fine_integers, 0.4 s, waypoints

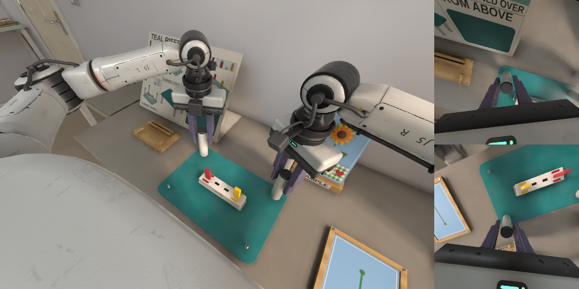R 423 56 75, 0 0 -100, 47 88 0, 36. L 424 316 74, 0 0 -100, 42 -91 0, 36. Base. Camera 134 47 465, 55 41 -73, 59 -81 0
42273,5594,7501,7637,30440,-25,3620,42385,31573,7356,30643,6827,46,3620,0,0,0

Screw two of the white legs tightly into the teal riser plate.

42315,5542,7495,-5911,30855,-26,3619,42381,31576,7341,24911,19123,55,3620,-2,0,0
